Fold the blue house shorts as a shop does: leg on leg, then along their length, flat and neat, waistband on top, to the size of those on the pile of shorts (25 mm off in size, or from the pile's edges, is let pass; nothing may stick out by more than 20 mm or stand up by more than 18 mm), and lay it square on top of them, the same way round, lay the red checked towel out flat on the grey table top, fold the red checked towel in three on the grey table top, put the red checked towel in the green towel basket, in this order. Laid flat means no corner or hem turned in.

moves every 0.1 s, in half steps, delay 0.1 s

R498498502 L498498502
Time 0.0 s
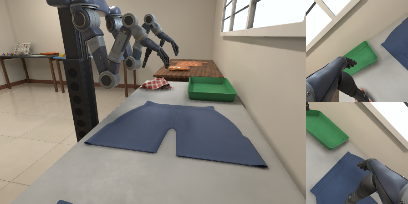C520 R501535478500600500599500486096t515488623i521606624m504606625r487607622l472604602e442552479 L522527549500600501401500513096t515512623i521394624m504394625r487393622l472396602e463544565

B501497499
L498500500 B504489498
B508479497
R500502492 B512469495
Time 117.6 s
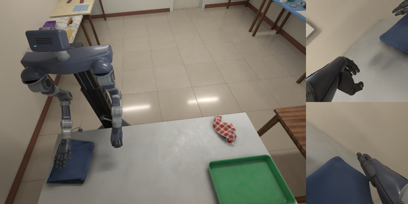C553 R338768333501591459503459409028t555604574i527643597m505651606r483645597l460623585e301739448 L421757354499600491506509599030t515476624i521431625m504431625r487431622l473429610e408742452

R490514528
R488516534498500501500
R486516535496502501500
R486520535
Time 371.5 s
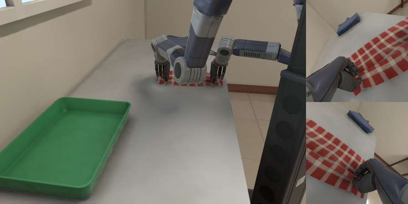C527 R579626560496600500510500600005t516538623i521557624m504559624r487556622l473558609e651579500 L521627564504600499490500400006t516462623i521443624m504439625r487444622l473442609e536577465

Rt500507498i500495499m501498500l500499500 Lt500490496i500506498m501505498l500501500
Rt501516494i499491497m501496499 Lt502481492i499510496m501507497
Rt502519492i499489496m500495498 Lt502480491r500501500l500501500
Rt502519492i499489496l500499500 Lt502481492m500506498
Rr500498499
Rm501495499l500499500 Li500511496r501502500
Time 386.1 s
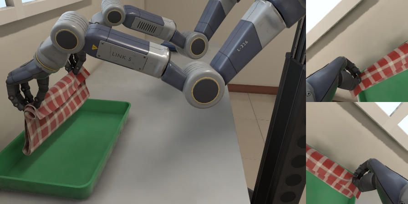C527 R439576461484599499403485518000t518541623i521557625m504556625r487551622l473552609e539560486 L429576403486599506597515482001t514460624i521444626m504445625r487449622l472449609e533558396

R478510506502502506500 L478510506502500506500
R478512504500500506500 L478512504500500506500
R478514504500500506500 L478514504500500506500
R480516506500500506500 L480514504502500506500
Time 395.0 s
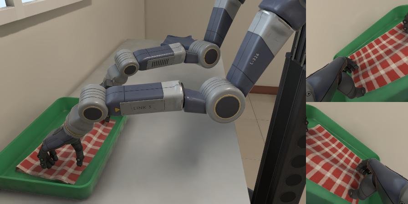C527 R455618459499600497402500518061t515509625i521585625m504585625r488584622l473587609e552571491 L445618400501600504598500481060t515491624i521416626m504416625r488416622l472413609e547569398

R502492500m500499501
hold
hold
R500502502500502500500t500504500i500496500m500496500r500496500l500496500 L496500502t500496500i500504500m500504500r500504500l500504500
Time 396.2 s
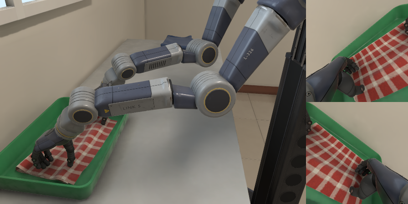C527 R453623458500600497402500521050t515515624i521580625m504580625r488581622l473583609e550569490 L439623402501600504597500477051t515486625i521420625m504420626r488419622l472417609e541565397

R502514502 L500518502
R502508502 L502510502
hold
L502500500
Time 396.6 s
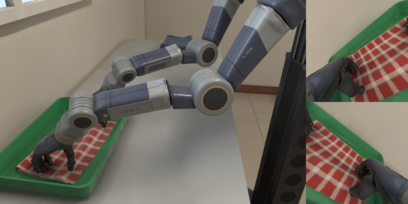C527 R453625458499600497402500522051t515514624i521580625m504580625r488581622l473583609e550569490 L439625402501600504597500477052t515487625i521420625m504420625r488419622l472417609e540564398

Rm500501501
Ri500501500 Lt501500499
Rt500495500i500505500m500505501r500504500l500504500 Lt501504499i500496500m500496500r500496500l500496500
R502502502t500487500i500513500m500513501r500511500l500508499 L506500500t501509499i500493500m501491500r500493500l500493500
R500502502t500485500i500514500m500515501 L508500500i500493500m501490500
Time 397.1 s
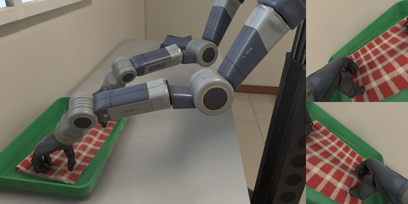C527 R453625458499600497402500522060t515509624i521585625m504583625r488585622l472587609e550569490 L439625402501600504597500477058t515490624i521417625m504417625r488416622l472413609e540565398

Rt500491500i500509500m500514500 Lt500504500m501491500
R500502504t500499500i500501500m500510500l500502500 L504498502
R502496504i500499500m500504500r500498500l500500501 L504490502
R502486502t500509500i500496500m500496500r500496500l500498501 L502482502m499499501
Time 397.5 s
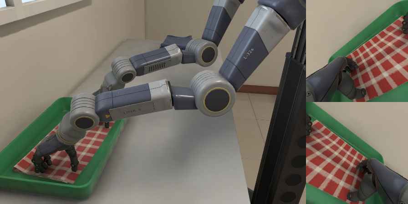C527 R452625458499600497402500522078t515501624i521593625m504597625r488591622l472592608e550569490 L440625402501600504597500477069t515494624i521412625m505408625r488413622l472410609e541565398

R504476500t501516501i500493501m500491500 L502474502m499503501
R504466500t501520500i500490501m500490500 L504468500m499504500
R506462500t500495500i500501500m500499500r500503500l500503499 L506462500
R506462500 L506462502
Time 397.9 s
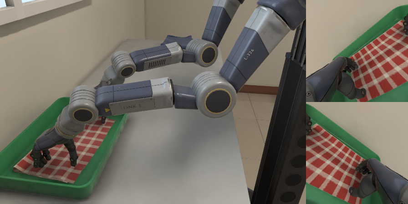C527 R453618458499600497402500522054t516517625i521585626m504587625r488588622l472590609e550569490 L440618402501600504597500478067t515494624i521412625m504411625r488413622l472410609e542566397

R506478502 L506476502m500501500
hold
R502498502
hold
hold
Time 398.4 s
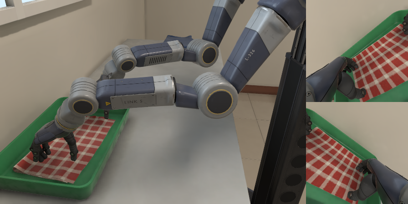C527 R453616458499600497402500522072t515504625i521591626m504591625r488591622l472593608e550569490 L440616402501600504597500478067t515494624i521412625m504412625r488413622l472410609e542566397

hold
R504478502t500491500i500509500m500509500r500509500l500507497 L504478502t500508501i500492500m500492500r500492500l500493497
R508458502t500484498i500513499m500516500r500512500l500511495 L506458502t500516500i500487500m500484500r500487499l500489495
R510446502l500510495 L508448500t500516499i500483499m500483500r500483500
R512442504i500507499r500508499l500506497 L512444500t500510498l500493497
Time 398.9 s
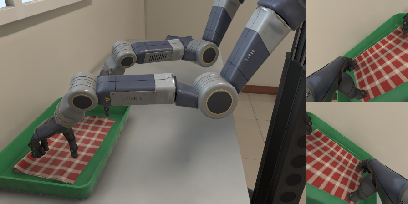C527 R454610458499600497402500522094t515493624i521601625m504602626r488600622l472600605e551569490 L441610402501600504597500478089t515505625i521402626m504401626r487403622l473404607e543566397

R514440506 L514442502t500504499r500493500l499493497
R518444508500498500500t500499500 L518446502l499494497
R522452510500496502500 L520452502500500502500
R526460512500494504500r500501500 L524458504
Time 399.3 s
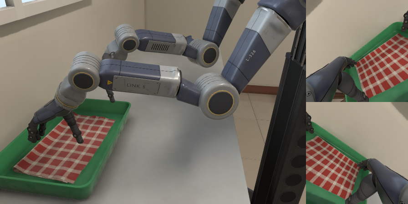C527 R457597459499600497402499521096t515487623i521606624m504606625r487606621l472604602e552570490 L444598402500600504597500478096t515512623i521394624m504394625r487393622l472397603e544567397

R528464514502494504500 L530462504500498504500
R530466516502494504500 L534464504500498506500
R534466520502492506500 L540464504498498506500
R538468524502490506500 L544466506498496506500
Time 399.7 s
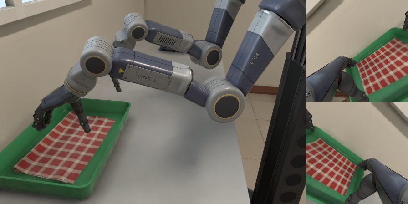C527 R463589462495600498401496516096t515487623i521606624m504606625r487607621l472604602e556573493 L450590403496600503598504479096t515512623i521394624m504394625r487393622l472396602e549570398

R542470528502492504500 L550470508500496504500
R544472530502492504500 L554470510500498504500
R546474532502492506500 L558472508500498506500
R548476532502492506500 L560476509500498506500
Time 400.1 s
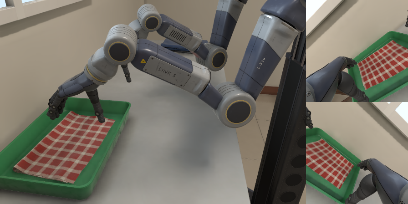C527 R472583469491600499401491509096t515488623i521606624m504606625r487607621l472604602e563577498 L461583404491600503598509482096t515512623i521394624m504394625r487393622l472396602e558575399

R550480534502492504500 L564480511500498504500
R550484536502492504500 L564484511500498504500
R550488538502494504500 L564488511500498504500
R550490536500494504500 L562490511500498504500
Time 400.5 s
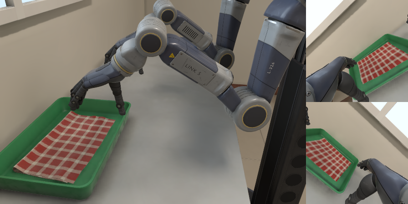C527 R483579476486599499401487503096t515488623i521606624m504606625r487607621l472604602e573579504 L475579406487599503598513483096t515512623i521394624m504394625r487393622l472396602e569579402

R548494534500494504500 L560492511500498504500
R544496532502494504500 L558494510500498504500
R538496530502496502500 L552496508500498502500
R534498524500496502500 L544498506500498502500
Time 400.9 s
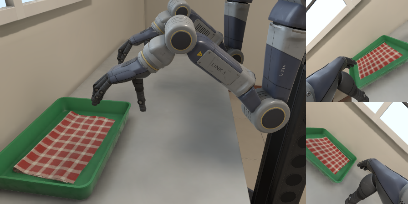C527 R492577484483599499401483498096t515488623i521606624m504606625r487607621l472604602e583581510 L488577408483599502597517485096t515512623i521394624m504394625r487393622l472396602e581581404

R520500514 L526498504
hold
L500500500
hold
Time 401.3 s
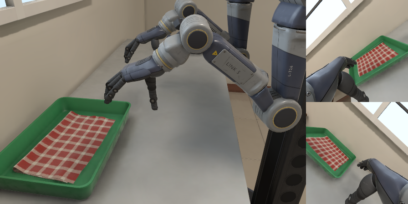C527 R496577487483598499402482497096t515488623i521606624m504606625r487607621l472604602e586581511 L492577409483598502597518486096t515512623i521394624m504394625r487393622l472396602e585581405

hold
hold
hold
L502498498
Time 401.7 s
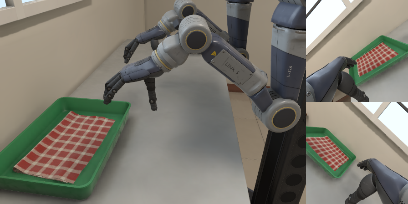C527 R496577486483598499402483497096t515488623i521606624m504606625r487607621l472604602e586581511 L492577409483598502597517486096t515512623i521394624m504394625r487393622l472396602e585581405

L502500498
hold
hold
hold
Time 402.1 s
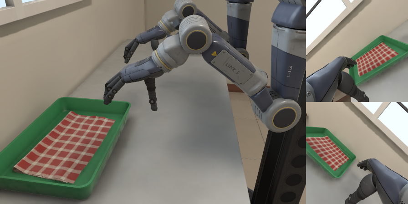C527 R496577486483598499402483497096t515488623i521606624m504606625r487607621l472604602e586581511 L492577408483598502597517486096t515512623i521394624m504394625r487393622l472396602e585581405

hold
hold
hold
hold
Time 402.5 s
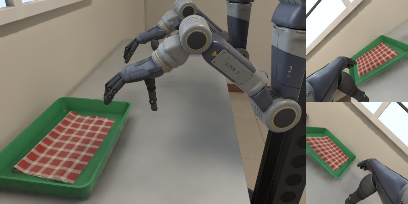C527 R496577486483598499402483497096t515488623i521606624m504606625r487607621l472604602e586581511 L492577408483598502597517486096t515512623i521394624m504394625r487393622l472396602e585581405

hold
hold
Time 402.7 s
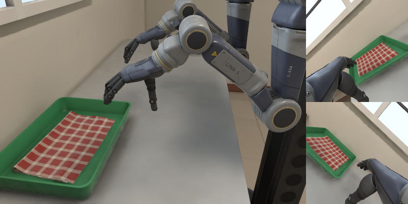C527 R496577486483598499402483497096t515488623i521606624m504606625r487607621l472604602e586581511 L492577408483598502597517486096t515512623i521394624m504394625r487393622l472396602e585581405

hold
hold
hold
hold
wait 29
done
